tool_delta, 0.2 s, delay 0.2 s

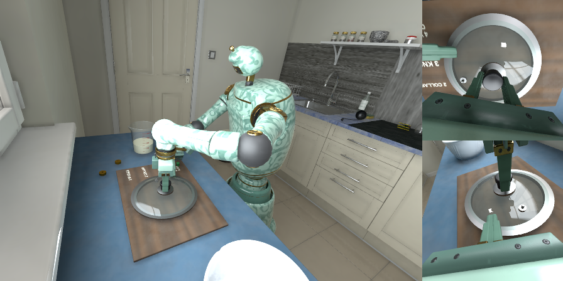R -106 487 682, 27 56 -78, -94 -1 -34, 0. L -116 464 581, 0 100 0, 22 0 -98, 39. Base. Camera 526, 5 42 91, 99 -12 0

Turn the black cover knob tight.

R496500502500499501501 L500499502501500502512 B500500500
